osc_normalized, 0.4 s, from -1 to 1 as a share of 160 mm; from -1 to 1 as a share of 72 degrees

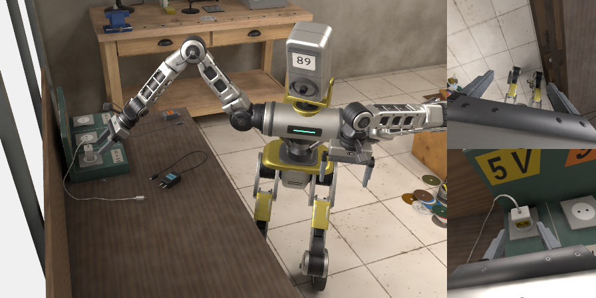R 197 -728 885, 40 -64 -66, -85 -53 0, 62. L 387 116 1011, 0 0 -100, 0 -100 0, 110. Base. Camera 1408 -64 1760, -82 -14 -56, -18 98 2

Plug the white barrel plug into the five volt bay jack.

[0.071, 0.242, 0.029, 0.183, 0.108, -0.031, -0.02, 0.000, 0.000, 0.000, 0.000, 0.000, 0.000, -1.00, 0.000, 0.000, 0.000]
